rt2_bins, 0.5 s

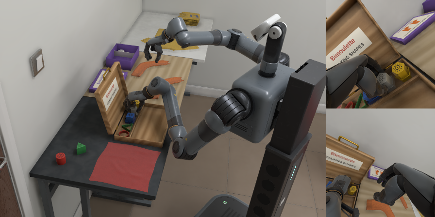R 609 41 300, 5 0 -100, 99 13 5, 27, tips 17 25 124, 25 69 125, 6 68 124, -13 41 67. L 630 156 47, 14 7 -99, -87 -48 -16, 30, tips 17 -21 123, 26 -71 124, 6 -65 124, -14 -43 56. Base. Camera -396 1210 1102, 50 -64 -58, -76 -65 5

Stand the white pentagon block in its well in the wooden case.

0 128 128 128 128 128 128 184 128 128 128 128 128 128 128 128 128 128 128 128 128 128 124 128 128 128 216 128 130 128 128 128 128 128 127 128 128 128 128 128 128 128
